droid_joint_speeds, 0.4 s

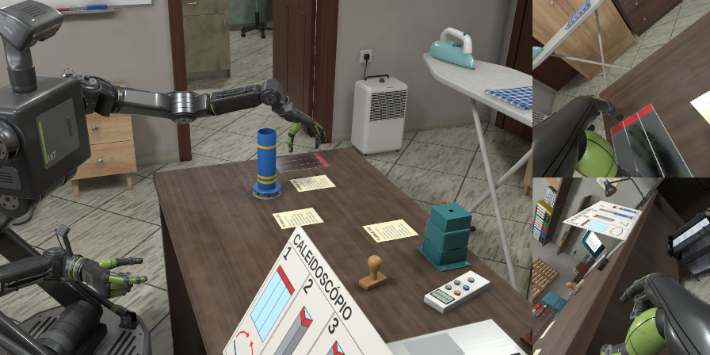R joints 16 53 -82 123 113 81 15, 388 -174 -22, 84 54 -5, 54 -84 0, 43, tips 15 7 125, 15 86 126, 6 43 74, -10 40 66, -21 39 60. L joints 65 41 -36 52 31 -72 32, 654 505 57, 2 2 -100, -81 -58 -3, 93, tips 15 -1 125, 21 -92 126, 5 -126 120, -16 -123 112, -29 -95 107. Torso joints 286. Base. Camera 991 -1218 796, -23 87 -44, 97 26 0

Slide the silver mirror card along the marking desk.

[0.00, 0.00, 0.00, 0.00, 0.00, 0.00, 0.00, 0.55, 0.000, 0.000, 0.000, 0.000, 0.000, 0.000, 0.000, 0.000, 0.000, 0.000, 0.000, 0.000, 0.000, 0.000, 0.000, -0.04, 0.00, 0.00, 0.00, -0.01, 0.04, 0.01, 0.00, 0.000, 0.000, 0.000, 0.000, 0.000, 0.000, 0.000, -0.032, -0.020, 0.000, -0.022, -0.014, -0.003, -0.005, -0.002, 0.000, 0.000, 0.000, 0.000]
